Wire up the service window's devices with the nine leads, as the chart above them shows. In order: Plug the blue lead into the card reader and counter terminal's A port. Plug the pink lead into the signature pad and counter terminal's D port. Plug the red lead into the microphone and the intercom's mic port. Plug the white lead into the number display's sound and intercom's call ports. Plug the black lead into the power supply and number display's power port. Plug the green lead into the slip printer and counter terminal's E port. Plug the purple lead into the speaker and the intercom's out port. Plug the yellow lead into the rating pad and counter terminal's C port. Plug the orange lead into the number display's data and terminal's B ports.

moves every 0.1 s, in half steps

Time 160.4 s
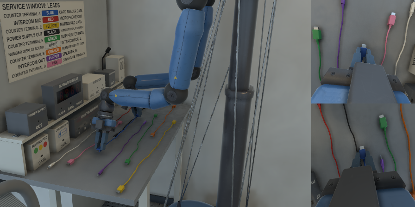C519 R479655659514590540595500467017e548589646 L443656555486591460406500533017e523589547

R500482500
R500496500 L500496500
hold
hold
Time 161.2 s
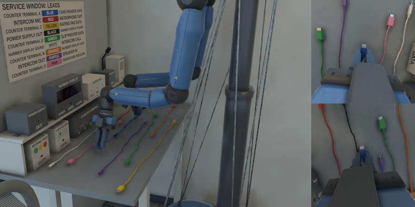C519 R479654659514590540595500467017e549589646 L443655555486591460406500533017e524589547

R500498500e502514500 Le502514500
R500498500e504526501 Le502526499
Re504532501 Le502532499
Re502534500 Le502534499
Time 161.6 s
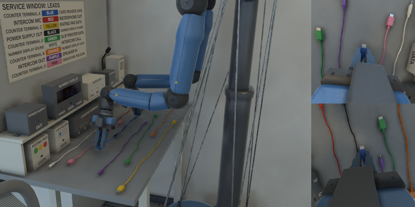C519 R479654659514590540595500467017e549594646 L443655555486591460406500533017e524593547

Re502536500 Le502536500
Re500536500 Le500536500
R500500500e500532500 Le500532500
Re498528500 Le500528500
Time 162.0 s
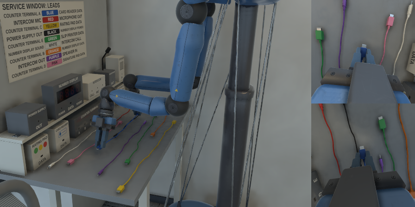C519 R479654659514590540595500467017e550601646 L443655555486591460406500533017e525601547

Re498520500 L500500500e498520500
R500502500 L500502500e498512500
L500500500
hold
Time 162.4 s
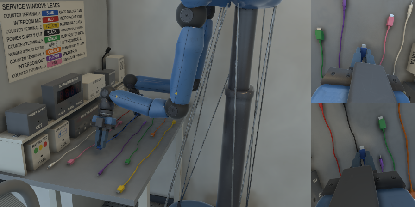C519 R479654659514590540595500467017e549604646 L443655555486591460406500533017e524604547

hold
hold
R497474497501496506500 L500476502
R492452492500492510500 L500452502500504500500
R484446480500482510500 L496446501500514500500
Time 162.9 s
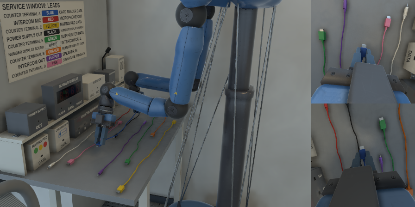C519 R477649658509591541595503470017e551604646 L443649555486591460406500534017e524604547

R479452468500472508500 L490452500500522500500
R472468461501466502500 L484468496500530500500
R469484458503464495500 L481484495500536500500
R467492455502466490500 L481492494500536500500
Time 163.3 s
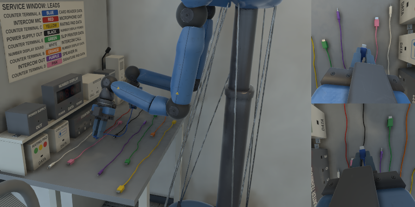C519 R472642650498590543600505494017e549604645 L440642555478591465416500554017e526604546

R467494455500466492500 L481494494500536500500
R469494456499464494500 L482492496500536502500
R469492456501464496500 L484492496500536502500
R469492458500464498500 L484492496500536500500
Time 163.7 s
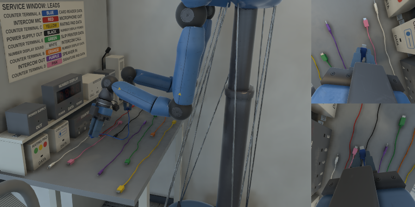C519 R465640641491590542598500521017e544603642 L436640554468591472434500575017e528605545

R467492457500464500500 L485494494500534500500
R469494456498464500500 L482494496500534500500
R469494456498462500500 L482492496500534500500
R467492457500462500500 L484492496500534500500
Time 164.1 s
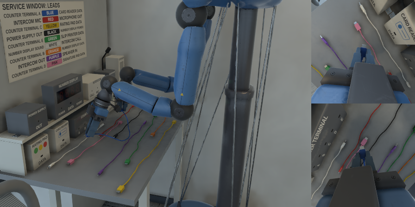C519 R458639631481591538588499547017e541603639 L432639553463591481455500590017e529605544

R469492458500464500500 L486492497500534500500
R471494456500464500500 L484492496500534502500
R470494454500464500500 L484492496501534502500
R470492454498464500500 L486494497500534500500
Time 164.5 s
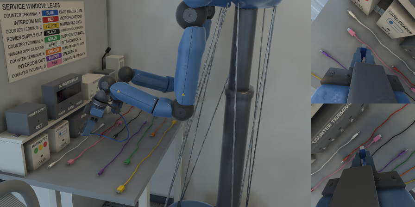C519 R451638621471591531572499570017e538602637 L429638552458591492480500598017e529605543

R469492456498462501500 L484492496500534500500
R469492456500462502500 L484492496500534500500
R471494456500464500500 L486492497500534500500
R471494456500464500500 L488494497500534500500
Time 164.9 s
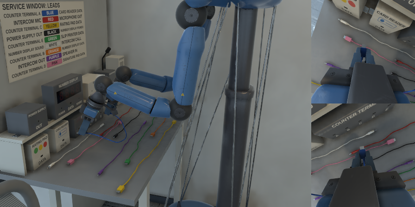C519 R444636611464591522549499587017e535600634 L426636551458591503507500600017e527604543

R473492457498466500500 L488494497500532500500
R479494464498472500500 L490494498500526500500
R484496474500480500500 L492496498500520500500
R491498486500488500500 L496498499
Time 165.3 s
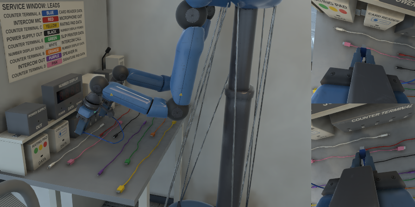C519 R439635604460591513530499595017e531599632 L423635551459591512527500596017e524604543

hold
L500498500500500500500
hold
hold
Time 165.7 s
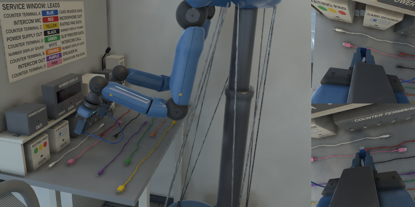C519 R439635603460591512528499596017e531599632 L423635551459591512528500596017e524604543

hold
hold
R501498502
hold
R502500500
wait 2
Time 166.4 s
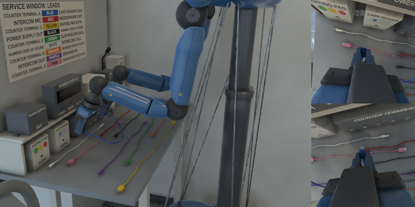C519 R439635603460591512528499596017e531599632 L423635551459591512528500596017e524604543

hold
R481510494 L490510516
R460522485 L475522535
R439532478 L462534551
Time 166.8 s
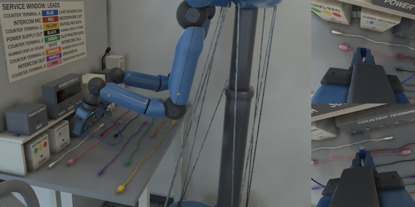C519 R433638601460591513528499596017e528597631 L420638556459591512528500596017e522604543

R429542477 L454544557
R436552485 L454552547
R450556495 L460554532
R467544501 L471544520
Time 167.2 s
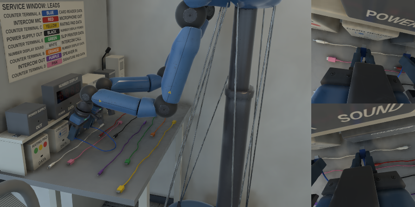C519 R420650599461591513528499596017e516591626 L410650565460591512528500596017e513602546

R479528503 L481530510
R485518505 L485518505
R487512505 L487512503
hold
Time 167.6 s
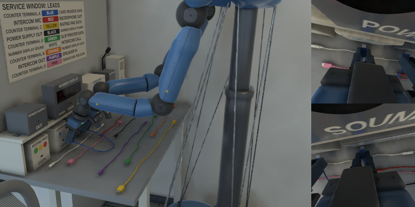C519 R417654599460591512528499596017e512588625 L407654566459591512528500596017e510601546

hold
hold
hold
hold
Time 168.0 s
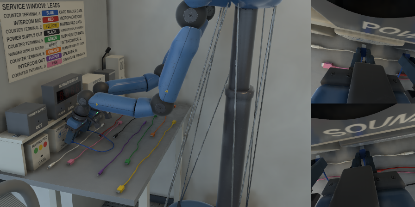C519 R417654599460591512528499596017e512588625 L407654566459591512528500596017e510601546

hold
hold
hold
R496498501 L498498501
R493498503 L493498503
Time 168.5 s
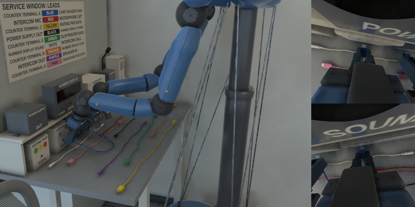C519 R417654600460591512528499596017e512588625 L407654566459591512528500596017e509601546

R491498504 L491498504
R489498504 L491498504
R482498506 L487500505
R473498508 L482502506
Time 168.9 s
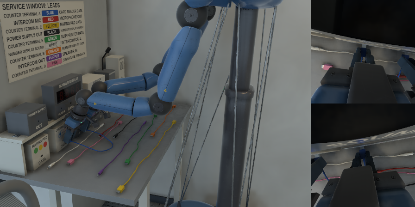C519 R416654600462592512528499596017e510587625 L405653567460591512528500596017e507600547

R463498510 L473500508
R454498512 L463500510
R452500512 L463502510
R457500510 L465502508
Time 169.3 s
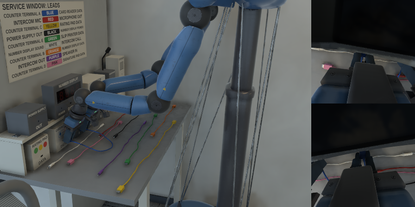C519 R416653600464592512528499596017e507584624 L405653567462592511527500596017e504599548

R470500507 L478502505
R483500504 L489502502
R485500505 L491502502
hold
